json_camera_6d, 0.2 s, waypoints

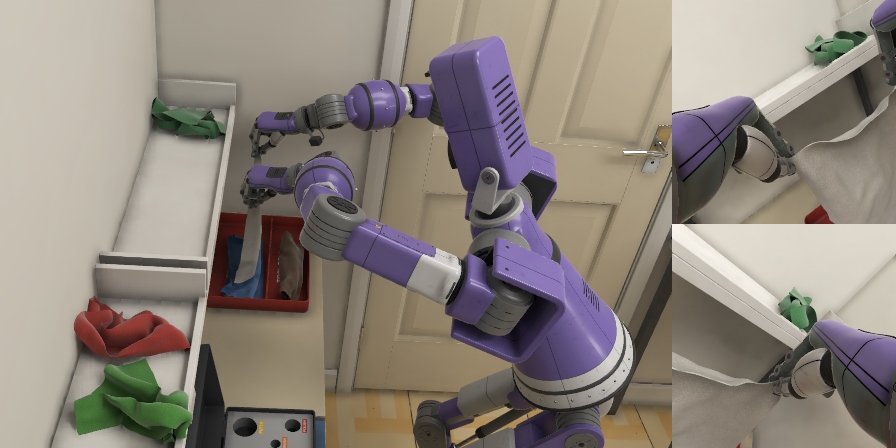R -189 -176 1918, -44 63 65, -87 -47 -13, 0, tips 16 43 125, 25 51 126, 5 45 125, -10 43 55. L -185 -53 1761, -42 59 69, 87 47 13, 0, tips 15 -39 125, 25 -47 125, 3 -45 125, -10 -43 56. Base. Camera 1305, 9 -80 -59
{"right": {"position": [-0.189, -0.176, 1.918], "rotation": [-0.221, 0.622, -0.751, -0.872, -0.471, -0.133], "gripper": 0.000, "thumb": [0.016, 0.043, 0.125], "index": [0.025, 0.051, 0.126], "middle": [0.005, 0.045, 0.125], "ring": [-0.010, 0.043, 0.055]}, "left": {"position": [-0.185, -0.053, 1.761], "rotation": [0.245, -0.659, 0.711, 0.872, 0.470, 0.135], "gripper": 0.000, "thumb": [0.015, -0.039, 0.125], "index": [0.025, -0.047, 0.125], "middle": [0.003, -0.045, 0.125], "ring": [-0.010, -0.043, 0.056]}, "base": [0.000, 0.000, 0.000]}

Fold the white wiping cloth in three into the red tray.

{"right": {"position": [-0.189, -0.176, 1.918], "rotation": [-0.221, 0.622, -0.751, -0.872, -0.471, -0.133], "gripper": 0.000, "thumb": [0.017, 0.063, 0.117], "index": [0.021, 0.040, 0.122], "middle": [0.005, 0.038, 0.120], "ring": [-0.010, 0.042, 0.056]}, "left": {"position": [-0.185, -0.053, 1.761], "rotation": [0.245, -0.659, 0.711, 0.872, 0.470, 0.135], "gripper": 0.000, "thumb": [0.017, -0.059, 0.117], "index": [0.021, -0.040, 0.121], "middle": [0.005, -0.039, 0.121], "ring": [-0.010, -0.042, 0.056]}, "base": [0.000, 0.000, 0.000]}
